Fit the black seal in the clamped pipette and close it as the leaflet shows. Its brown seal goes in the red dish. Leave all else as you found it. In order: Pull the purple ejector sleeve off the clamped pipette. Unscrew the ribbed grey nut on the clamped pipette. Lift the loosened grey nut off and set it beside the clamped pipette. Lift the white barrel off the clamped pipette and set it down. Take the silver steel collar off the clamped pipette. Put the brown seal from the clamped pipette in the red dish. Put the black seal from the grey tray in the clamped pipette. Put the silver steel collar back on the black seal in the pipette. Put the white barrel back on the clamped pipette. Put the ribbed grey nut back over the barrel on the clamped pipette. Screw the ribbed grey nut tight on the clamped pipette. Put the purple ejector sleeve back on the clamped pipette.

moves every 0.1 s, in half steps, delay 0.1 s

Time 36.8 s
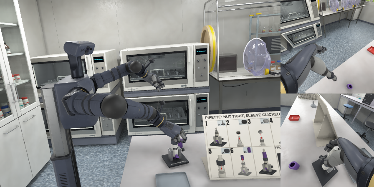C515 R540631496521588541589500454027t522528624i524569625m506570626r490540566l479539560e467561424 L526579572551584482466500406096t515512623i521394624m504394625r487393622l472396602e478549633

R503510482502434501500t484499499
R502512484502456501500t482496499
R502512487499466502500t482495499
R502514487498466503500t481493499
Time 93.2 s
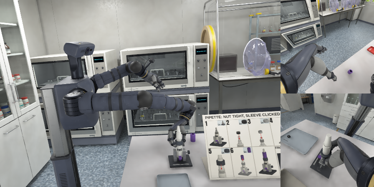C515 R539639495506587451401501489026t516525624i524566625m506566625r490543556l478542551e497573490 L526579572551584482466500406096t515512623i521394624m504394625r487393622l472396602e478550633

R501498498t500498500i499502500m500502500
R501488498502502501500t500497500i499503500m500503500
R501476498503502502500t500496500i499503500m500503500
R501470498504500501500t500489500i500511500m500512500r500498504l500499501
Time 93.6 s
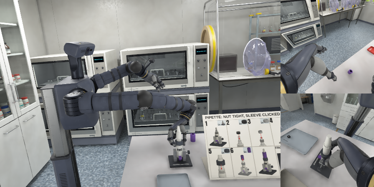C515 R540636494505587452400500490035t515521624i523572626m506570625r490543556l478542551e498571489 L527579572551584482466500406096t515512623i521394624m504394625r487393622l472396602e478550633

R501474498t500489500i501512499r500499503l501498505e499474494 Le500500500
R501484498503500500500t500494500i501509499r500498507l500499504
Rt500499500i501501500m500502500r500499504l500499503
Rt500502500l500500502
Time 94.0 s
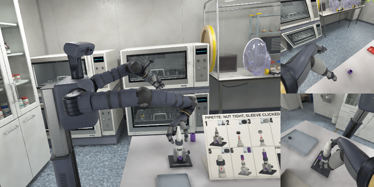C515 R540632494505588453401501490055t515512624i523582625m506580625r490541561l478540555e498568488 L526579572551584482466500406096t515512623i521394624m504394625r487393622l472396602e478550633

Rr500500502
Rt500505500i500496500m500496500r500500504l501499504
Rt500505500i500495500m500495500
Rt500505500i500495500m500495500
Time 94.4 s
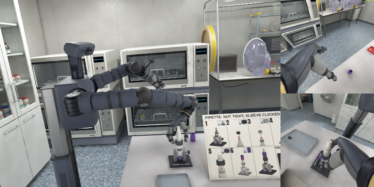C515 R540633494505588454401500490046t515516624i524577626m506577625r490540566l479539559e498568488 L526579572551584482466500406096t515512623i521394624m504394625r487393622l472396602e478550633

Rt500504500i500495500m500495500
Rt500504500i500494500m500495500
Rt500504500i500494500m500495500
Rt499504500i500499500m500500499
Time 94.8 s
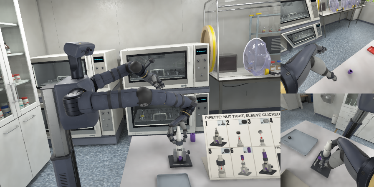C515 R540633494505588454401500490037t516520624i524572626m506573626r490540566l479539560e498568488 L526579572551584482466500406096t515512623i521394624m504394625r487393622l472396602e478550633

R500500500t499500500m500501500
Rt501513497i499492498m500493498r500500499l500501499
Rt502527492i498484496m500485496r500500497l500500497
Rt504536486i498478493m499480492l501500497
R500500500m499482493r500500497l501500497
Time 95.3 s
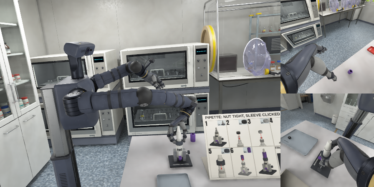C515 R540633494505588454401500490032t515523624i524571625m506571625r490540564l479539558e498568488 L526579572551584482466500406096t515512623i521394624m504394625r487393622l472396602e478550633

R500500500500498500500t504536486i497479494m499481493r500500497l501501497
R499502502500492500500r500500497
R499502502500486500500r500500497l500500498
R497502500500478500500r500500497l500500498
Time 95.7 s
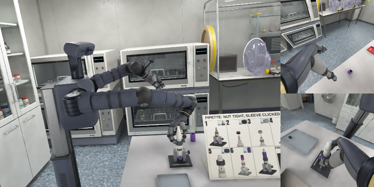C515 R540633494506588454401500487031t515524624i524570626m505570625r490540561l479540555e498567488 L526579572551584482466500406096t515512623i521394624m504394625r487393622l472396602e478550633

R498502499500476500500
R500502500500484500500m501483494r500501498l500501498
hold
hold
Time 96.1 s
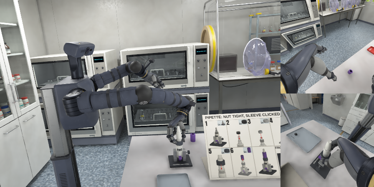C515 R539633495513588455404500473031t519523624i524570625m505569624r490541558l479540552e497564486 L526579572551584482466500406096t515512623i521394624m504394625r487393622l472396602e478550633

R501502498498484499500t499537485m500484494r499501499l500501499
R500502497498472499500
R501502498500478500500
Rt497537486m501485495r500501499
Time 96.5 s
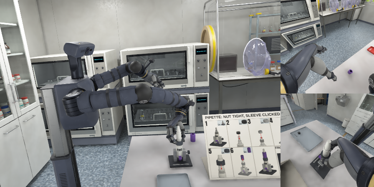C515 R539633495517588456407500463031t520523624i524569625m505569624r490542557l478541551e497562485 L526579572551584482466500406096t515512623i521394624m504394625r487393622l472396602e478550633

hold
hold
R501502498500482497500t496536485r500501499
R500502497500470497500
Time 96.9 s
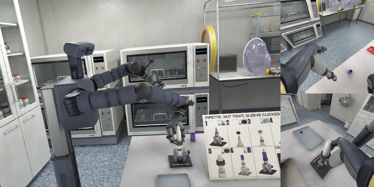C515 R539633495518588457408499460031t520524624i524570626m505569624r490542556l478541551e497562485 L526579572551584482466500406096t515512623i521394624m504394625r487393622l472396602e478550633

R501502498501478498500
hold
Rt496536486
R503502500500498500500
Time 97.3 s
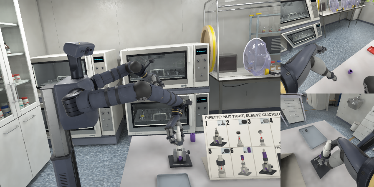C515 R539633494525588460415500448031t517524624i524570626m505569624r490543556l478541551e497559482 L526579572551584482466500406096t515512623i521394624m504394625r487393622l472396602e478550633

hold
R500504500500496500500
R500502500500486500500
R500502500500478500500
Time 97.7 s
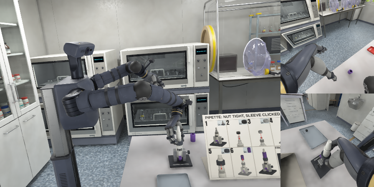C515 R540633494525588460415500447031t515524624i524570626m506570624r490543556l478541551e497559482 L526579572551584482466500406096t515512623i521394624m504394625r487393622l472396602e478550633

R500502500500484500500
hold
hold
R497502500499478502500t502535486m500481493
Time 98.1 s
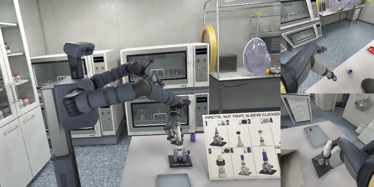C515 R540633494529588464421501438031t513524624i524570626m506571625r490543556l478541551e496557481 L526579572551584482466500406096t515512623i521394624m504394625r487393622l472396602e478550633

R496502499499456502500
R497500498500448500500
R497500498500452500500e490468477
R497500500500470500500t504535486i497479493
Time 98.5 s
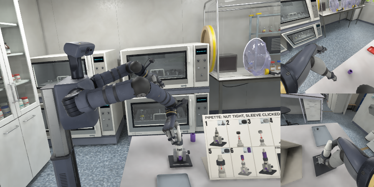C515 R540633494539588474444501417031t512524624i524570626m506571625r490543556l478541551e494550475 L526579572551584482466500406096t515512623i521394624m504394625r487393622l472396602e478550633

hold
R499500502
hold
Rt503527491i497484495m500486495
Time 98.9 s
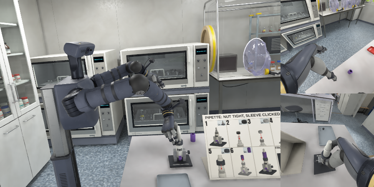C515 R540633494541588478451501413031t513524624i525570626m506571625r490543556l478541551e494549475 L526579572551584482466500406096t515512623i521394624m504394625r487393622l472396602e478550633

Rt501509498i499495499m500495499
R500500500498496499500t500499500i500501500m500501500
R498500499498480499500
R500500497500462500500e492496464
R499500494500440500500t502503500i498497499r500497510l501498508e486508429
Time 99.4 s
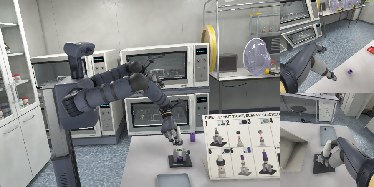C515 R539633494544588484465500406035t513522624i525572626m506573625r490543556l478541551e493548471 L526579572551584482466500406096t515512623i521394624m504394625r487393622l472396602e478550633

R499502492500420500500t502510499i498493499m500495499r500497509e477514405
R502502491500414500500t503519496i498489498m500491498r500499504l500499504e466526389
R500500493500412500500t501527492i498486497m500487496r500500497l500501498e454534382
R500500493498412499500t501525493i499488497m500489497r500500497e441528385
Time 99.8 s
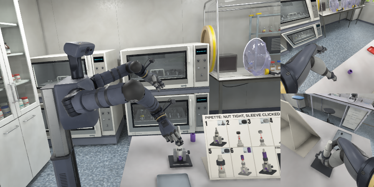C515 R540633494545589513527500404032t515524624i524570626m506572625r490541562l479540556e486553448 L526579572551584482466500406096t515512623i521394624m504394625r487393622l472396602e478550633

R502500494501412498500t500521494i499490497m500491497r500500497l501501498e429530388
R502500494501412498500t500518495i499491498m500493498r500500497l500501498e418532393
R505500494500412500500t500515496i499493498m500494498e416534406
R505500494500412500500t499513497i499493499r500501497l500500498e421532425
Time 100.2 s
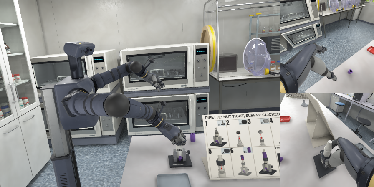C515 R539633494530588536576500435032t515524624i524570626m506572625r490540559l479541554e473558430 L526579571551584482466500406096t515512623i521394624m504394625r487393622l472396602e478550633

R505502494500416500500t499512497i499494498m500494498l500501498
R505500496501436498500i499494499
R505500496501458498500r500501499l500501499
R504500498502466501500t499515496i499492498m500493498l500500499
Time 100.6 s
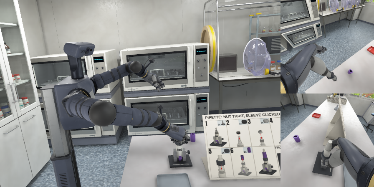C515 R539633494507588546599500484032t514524624i524570625m506572625r490541557l478542552e462561420 L526579572551584482466500406096t515512623i521394624m504394625r487393622l472396602e478550633

R504500498502468501500r499501499
R502500497500470500500t499513498i500493499m500494499r499501499
R504500498498470499500t499513497e508484509
R505500496498472499500t500515496m500493498
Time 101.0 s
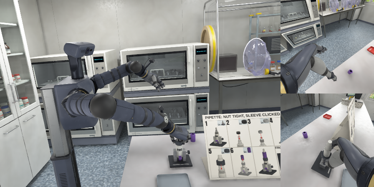C515 R539633494496588547600500509032t514524624i525570626m506572625r490543556l478542551e463555422 L526579572551584482466500406096t515512623i521394624m504394625r487393622l472396602e478550633

R504500498500472500500
R504500498502476501500t499512497i499495498m500495498e496544489
Rt499511498i499496499m500496499
R501500498501496498500
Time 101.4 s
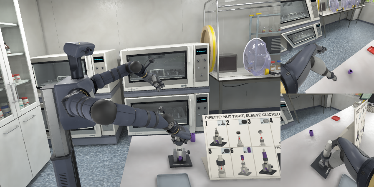C515 R540633494487588545596500527033t514523624i525569625m506572625r490543556l478542551e463561421 L526579572551584482466500406096t515512623i521394624m504394625r487393622l472396602e478550633

Rt499515497i499494499m500495499
Rt499516496m500494498
R501500498500504500500t499509498i499496499m500496499
R501500498500512500500t500501500i500499500m500499500e497498498
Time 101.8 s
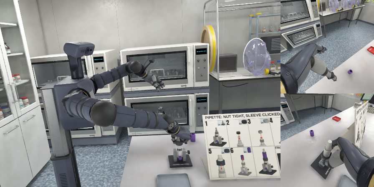C515 R539633494488588546596499527032t514523624i525570626m506572625r490543556l478542551e463562420 L526579572551584482466500406096t515512623i521394624m504394625r487393622l472396602e478550633

R500500497499522502500t500498500i500501500m500501500e494496495
R498500496499530502500t500498500i500503500m500503500e494490498
R496500499500532500500t500497500i500504500m500504500e490504493
R496500502500534500500t500494500i500508500m500506500r500499501l500499501
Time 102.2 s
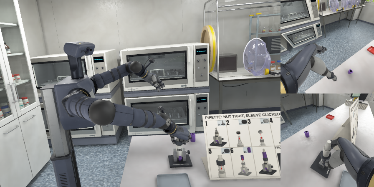C515 R540633493495588546600500510038t514521624i525572626m506574625r490543556l478542551e461560420 L526579572551584482466500406096t515512623i521394624m504394625r487393622l472396602e478550633

R497502500500542500500t501495500i499506500m500503500r500499502
R497500500500552500500r500500505l501498505
R496498502500560500500r500499504l501499503
R495498504500568500500r500499507l501499506
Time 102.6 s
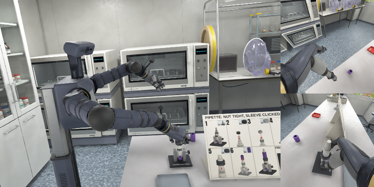C515 R539633493514588545595501469048t515516624i524579626m506578625r490542560l478540555e461566419 L526579571551584482466500406096t515512623i521394624m504394625r487393622l472396602e478549633

R496500505500582500500e556506542
R495500506500596500500r500499504l501499504
R496500509500604500500r500500502
R496502509499604502500
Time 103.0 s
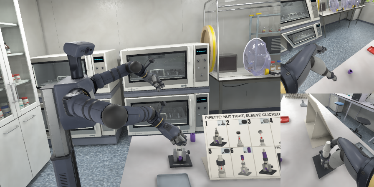C515 R539632493540588526553501415048t515515624i524579626m506578625r490540565l479539559e476568432 L526579572551584482466500406096t515512623i521394624m504394625r487393622l472396602e478549633

R497502510499604502500e584510614
R496502512499604502500e573484623 Le498498499
R497502510498604503500e559460625
R500500510498604503500e544456624
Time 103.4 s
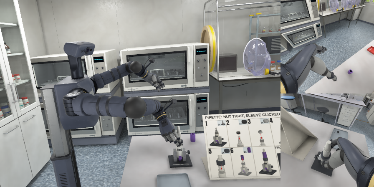C515 R539633494546588490478501402048t515515624i524579626m506578625r490540566l479539560e492566457 L526579572551584482466500406096t515512623i521394624m504394625r487393622l472396602e478549633

R503498510500606503500e532462620
R504498508502606501500e521486601
R508496506500602500500e511510581
R508498503502594501500
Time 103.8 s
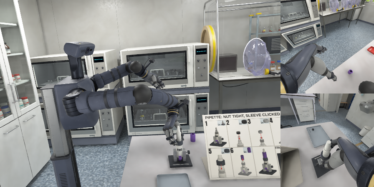C515 R539633494529588462420500440048t515515624i524579626m506578625r490540566l479539560e496561475 L526579572551584482466500406096t515512623i521394624m504394625r487393622l472396602e478549633

R506500502502576501500e504534548
R503502500500554500500e499516537
R502500501498526499500
hold
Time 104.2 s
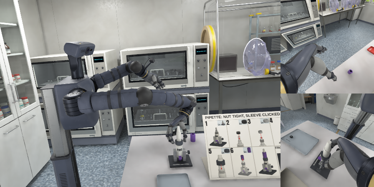C515 R539633494506588453401500487048t515515624i524579626m506578625r490540566l479539560e498567487 L527579572551584482466500406096t515512623i521394624m504394625r487393622l472396602e478549633

R500498500501500498500
hold
Rt500505500i500494500m500495500
hold
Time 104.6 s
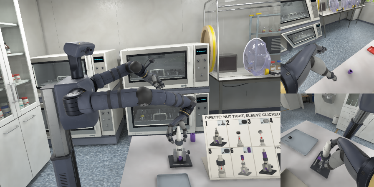C515 R539632495506588453401500488048t515515624i524579626m506578625r490540566l479539560e498567487 L526579572551584482466500406096t515512623i521394624m504394625r487393622l472396602e478549633

Rt500505500i500494500m500495500
Rt500504500i500495500m500495500
R498500499t500504500
Rt501507499i500496499m500497499
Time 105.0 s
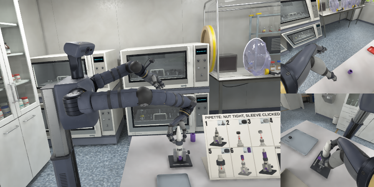C515 R539632495506588453401500488036t515520625i524571626m506571625r490540566l479539560e498567487 L526579572551584482466500406096t515512623i521394624m504394625r487393622l472396602e478549633

Rt502521495i499490497m500492497r500500498l500501498
Rt503532489i498484495m499486494r500500497l501500497
R500500500500496500500t503528491i498487496m499488495l501500497
R497500500500478500500t503527492i498486496m500488496r500500497l501500497
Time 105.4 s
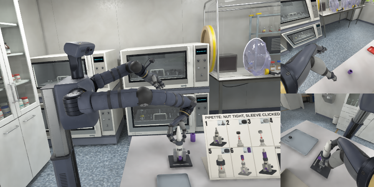C515 R540633494507588454401500487032t515523624i524570625m506570624r490540563l479539557e498567487 L527579572551584482466500406096t515512623i521394624m504394625r487393622l472396602e478549633

R494498498500456500500t502524493i498487497m500489497r500500497
R492498497500432500500t501522494i498488497m500490497l500500498
R494500495500412500500t501520495i499489498m500492498r500500497l500500498
R495498494500406500500t500516496i499491498m500493498l500500498
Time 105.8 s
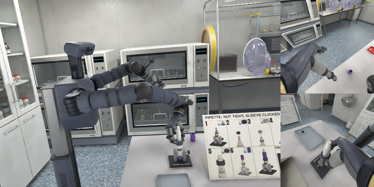C515 R539633494524588460414500449032t515523624i524570625m506570624r490540560l479539555e497561482 L527579572551584482466500406096t515512623i521394624m504394625r487393622l472396602e478549633

R495498494500406500500t500514497i499492499m500494499r500501497l500501498
R496500492499404502500t501512498i499493499m500495499
R497500490499404502500t501511498r500501498l500501499e476478419
R499500492500406500500t501511498i499494499r500501499l500501499e469508391
